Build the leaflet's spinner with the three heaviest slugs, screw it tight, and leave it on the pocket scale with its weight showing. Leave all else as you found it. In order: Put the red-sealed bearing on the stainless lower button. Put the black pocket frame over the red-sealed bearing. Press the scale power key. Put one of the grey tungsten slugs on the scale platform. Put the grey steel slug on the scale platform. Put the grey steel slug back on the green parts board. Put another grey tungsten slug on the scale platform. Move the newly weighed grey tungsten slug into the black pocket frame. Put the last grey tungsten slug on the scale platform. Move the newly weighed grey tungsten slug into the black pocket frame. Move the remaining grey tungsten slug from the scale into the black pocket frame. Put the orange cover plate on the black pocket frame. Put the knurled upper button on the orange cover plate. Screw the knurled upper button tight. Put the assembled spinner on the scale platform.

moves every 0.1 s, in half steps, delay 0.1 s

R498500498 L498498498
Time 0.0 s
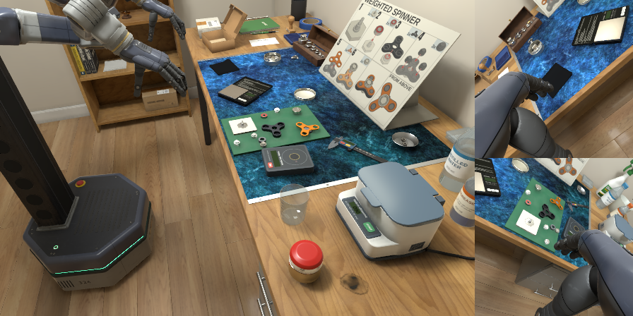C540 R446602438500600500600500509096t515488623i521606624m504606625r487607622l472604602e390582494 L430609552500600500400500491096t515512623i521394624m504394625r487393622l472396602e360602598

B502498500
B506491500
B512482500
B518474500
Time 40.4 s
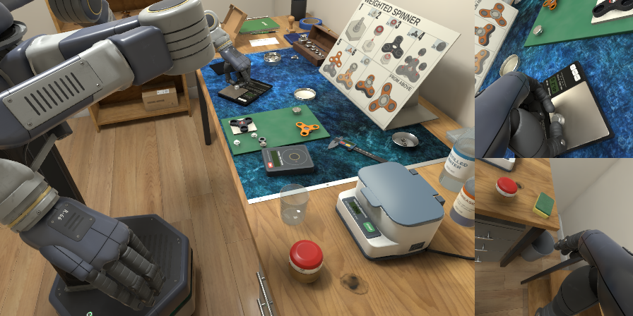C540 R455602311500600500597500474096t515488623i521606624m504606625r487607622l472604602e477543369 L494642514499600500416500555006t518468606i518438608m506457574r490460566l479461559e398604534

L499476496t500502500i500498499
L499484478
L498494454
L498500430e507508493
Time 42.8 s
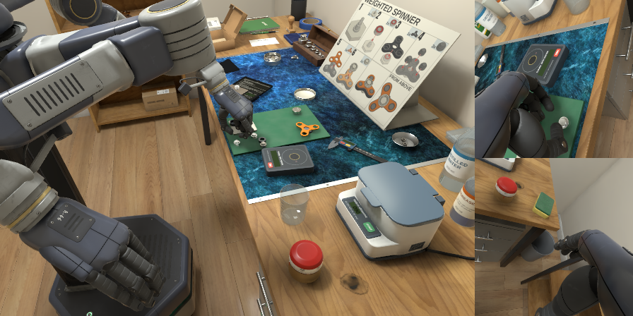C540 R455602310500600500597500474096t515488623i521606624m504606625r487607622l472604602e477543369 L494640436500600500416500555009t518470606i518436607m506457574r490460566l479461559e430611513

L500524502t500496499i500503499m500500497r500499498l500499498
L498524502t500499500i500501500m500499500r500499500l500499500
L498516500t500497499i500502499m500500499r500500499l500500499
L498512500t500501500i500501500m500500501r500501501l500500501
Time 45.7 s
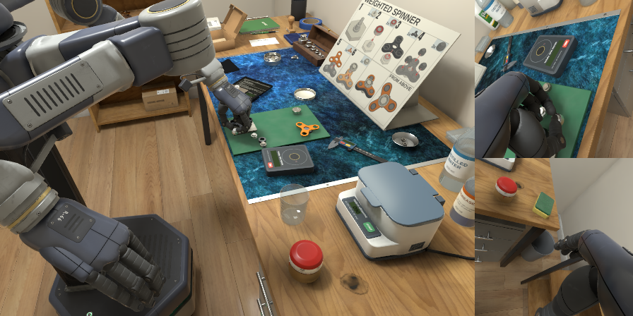C540 R455602310500600501597500474096t515488623i521606624m504606625r487607622l472604602e477543369 L492638446500600500412500547002t518466606i518443608m507456565r490458558l479459552e421612518

L483496599500488500500i501504498e430504532
L484498603500486500500t501495498e429500526
L482500601500486502500
L482500601500486502500m500500499
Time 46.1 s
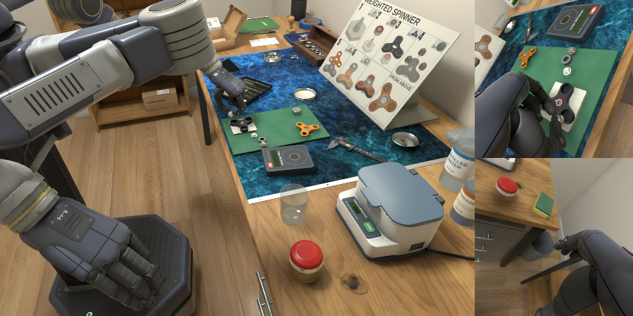C540 R455602310500600500597500474096t515488623i521606624m504606625r487607622l472604602e477543369 L489638468500600499407501538002t518466606i519443608m507456565r490458558l479459552e404613524

L484498603502484502500
L484498603502486500500
L484500601500488500500e448486515
L483502595500488500500e456484514
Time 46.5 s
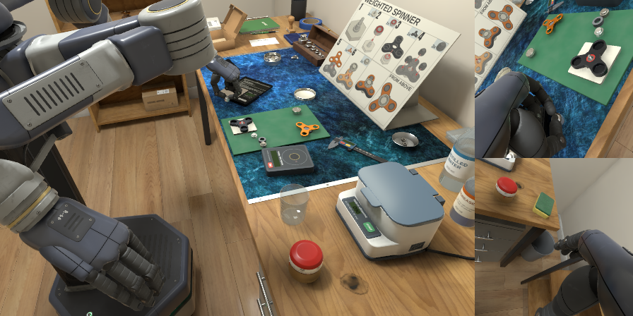C540 R455602310500600500597500474096t515488623i521606624m504606625r487607622l472604602e477543369 L486638491500600500404500528002t518465606i519443608m507456564r490458558l479459552e391612526

L486502587502488502500
L489504566502488502500
L492510544500488500500
L495514521500492500500
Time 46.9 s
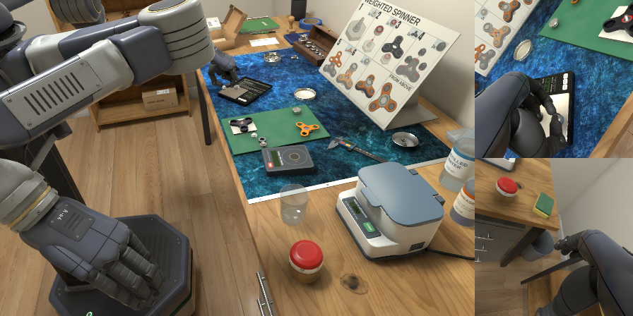C540 R455602311500600500597500474096t515488623i521606624m504606625r487607622l472604602e477543369 L483639508500600500402500519002t518465606i519443608m507456564r490458558l479459552e384611527

L497518506
L498516500
L498512500t500497499
L500506500t500499500i500501500
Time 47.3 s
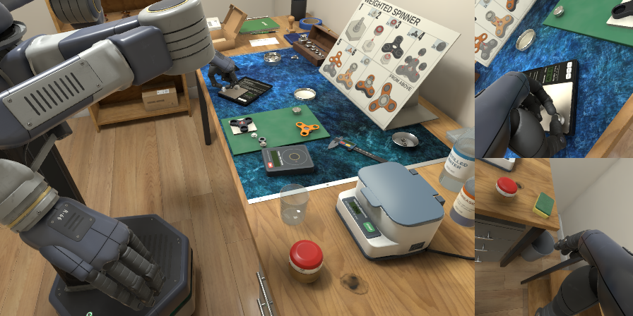C540 R455602310500600500597500474096t515488623i521606624m504606625r487607622l472604602e477543369 L483643510499600500401499516002t518465606i519443608m507456564r490458558l479459552e383612525

Lt500501500i500499500
Lt500502500i500497500
Lt500503500i500496500
Lt500502500i500496500m500501503r500500502l500501502
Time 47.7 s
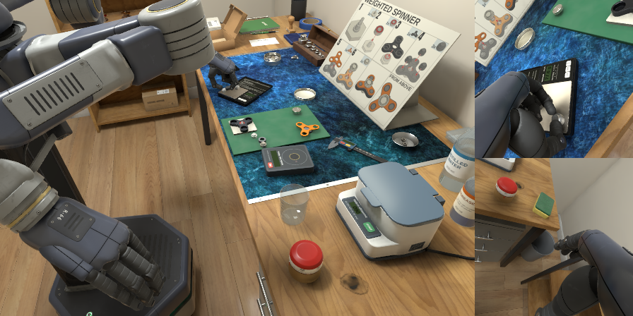C540 R455602310500600500597500474096t515488623i521606624m504606625r487607622l472604602e477543369 L483643510499600500401499516004t518467606i519441608m507456564r490458558l479459552e383612525

Li499498500m500500506r500501504l500500503
Lm500501507l500501503
Lt499500500m500500506r499500503l500500503
Lm500500502r499500503
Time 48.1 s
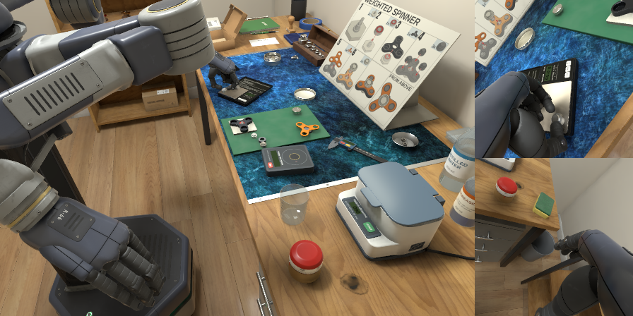C540 R455602310500600500597500474096t515488623i521606624m504606625r487607622l472604602e477543369 L483643510499600500401499516006t518468606i518438608m507457571r490459562l479460556e383612525

Lm500500502r500500502l500500502
Lr500500502
L496498499r500500502
Lt500496500i501505500r500501502l501501502
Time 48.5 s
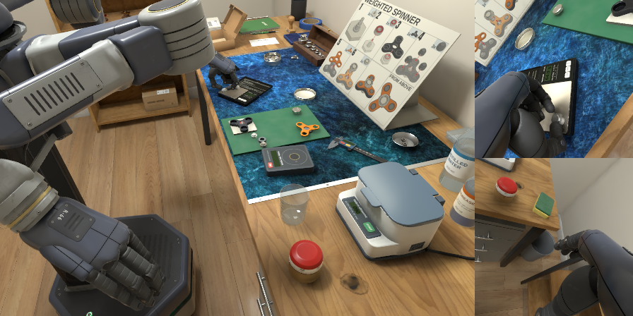C540 R455602310500600500597500474096t515488623i521606624m504606625r487607622l472604602e477543369 L483643510499600500401499516006t517468606i518438608m507457573r490459565l478460558e383612525

L496500499t500495500
Li501506500
Lt500499500
Lt500500498i500503498r500500499l500500499
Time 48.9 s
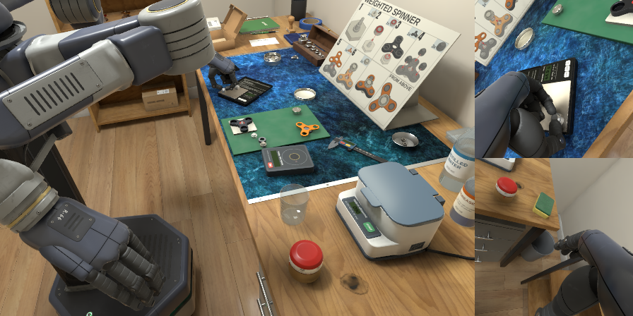C540 R455602310500600500597500474096t515488623i521606624m504606625r487607622l472604602e477543369 L482643510499600500401499516001t517465607i519442609m507457574r490460566l479461560e383612525

Lt501498497i501504497m500500497r500500497l500500497
L500498500
L500494500t501495498i501504498m500500497r500500497l501500497
L500488500m500500497r500500497
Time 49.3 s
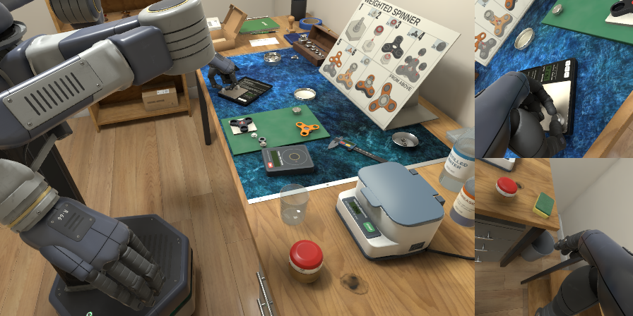C540 R455602310500600500597500474096t515488623i521606624m504606625r487607622l472604602e477543369 L483643510499600500401499516001t518466606i519443608m507457571r490460563l479461557e383612525

L500480500m500500497r500500497l501499498
L500478498m500500497r500500497l500500498
L501482482
L505486461500502498500m500500497r500499498l500499498
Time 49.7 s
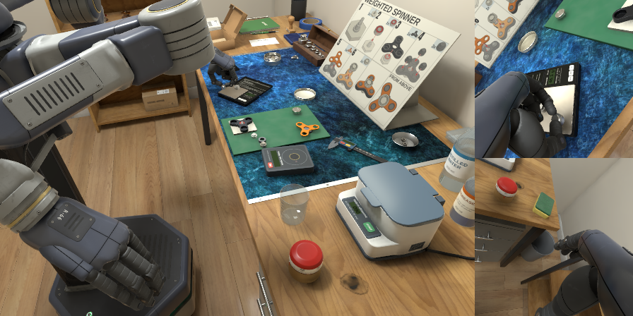C540 R455602311500600500597500474096t515488623i521606624m504606625r487607622l472604602e477543369 L483639508499600500401499516001t518466606i519443608m507457567r490460560l479460554e385611526

L508490438e524504499
L511496418500502500500
L513498405500504500500m500499499r500499499
L512498399
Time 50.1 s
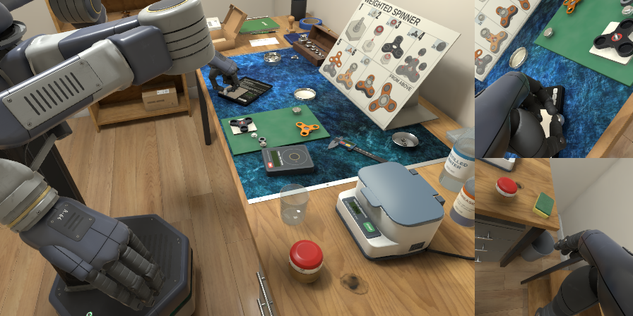C540 R455602310500600500597500474096t515488623i521606624m504606625r487607622l472604602e477543369 L486638491500600500402500518001t518466606i519443608m507456565r490459559l479459553e393613525

L512498397500502500500
L514498397500504500500r499499499e568510479
L514498397e572506478
L512500397500502498500e573504472
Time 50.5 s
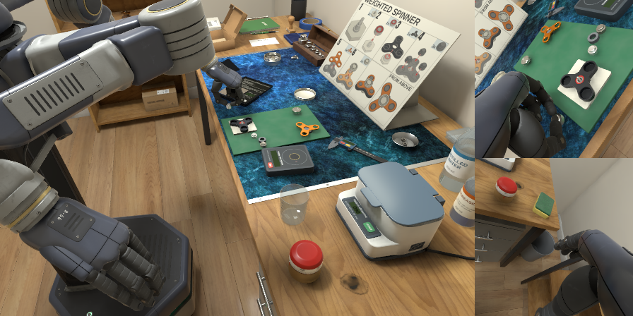C540 R455602310500600500597500474096t515488623i521606624m504606625r487607622l472604602e477543369 L489638468500600500402499520002t518466606i519443608m507456564r490458558l479459552e407616520

L512500397500504498500e574502466
L514500399e575496461
L513504405498502500500e571494460
L510508414498504500500e559494460
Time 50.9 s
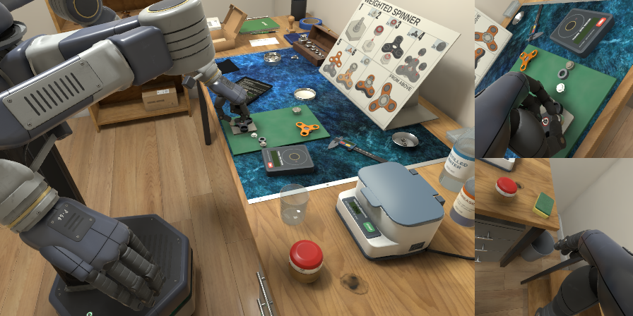C540 R455602310500600500597500474096t515488623i521606624m504606625r487607622l472604602e477543369 L492638446499600500403499522002t518466606i519443608m507456564r490458558l479459552e424615512

L508514438e536498469
L503520463500502498500e515502480
L500522482
L497520494
